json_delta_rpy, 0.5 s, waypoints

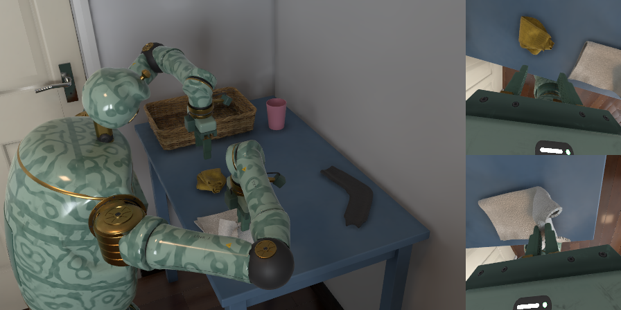R 427 -155 899, -1 13 -99, 2 -99 -13, 8. L 423 125 972, 0 12 -99, 2 -99 -12, 57. Base. Camera 66 -1084 1707, 30 80 -52, 93 -37 -5

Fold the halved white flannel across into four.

{"right": {"position": {"x": -2.3, "y": 107.1, "z": -5.1}, "rotation": {"roll": 3.7, "pitch": -0.1, "yaw": 0.0}, "grip": 0.04}, "left": {"position": {"x": -0.4, "y": 0.1, "z": 0.0}}}
